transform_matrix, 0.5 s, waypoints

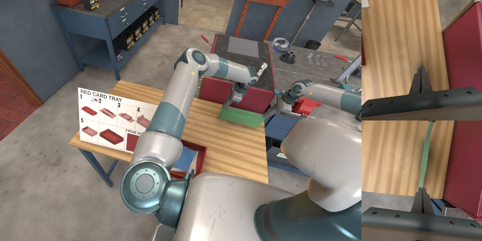R 748 -193 940, 12 18 -98, 99 3 13, 2. L 739 51 940, 13 18 -98, 99 3 13, 2. Base. Camera -27 163 1650, 62 12 -78, 29 -95 8
right matrix: -0.057 0.991 0.124 0.748 0.983 0.034 0.180 -0.193 0.174 0.133 -0.976 0.940; gripper: 0.002
left matrix: -0.051 0.991 0.127 0.739 0.984 0.028 0.176 0.051 0.170 0.134 -0.976 0.940; gripper: 0.002
base: 0.000 0.000 0.000

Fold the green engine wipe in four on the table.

right matrix: -0.055 0.992 0.114 0.744 0.984 0.034 0.175 -0.193 0.170 0.121 -0.978 0.943
left matrix: -0.052 0.990 0.130 0.735 0.984 0.028 0.176 0.050 0.171 0.137 -0.976 0.943; gripper: 0.003
base: -0.102 -0.008 0.000
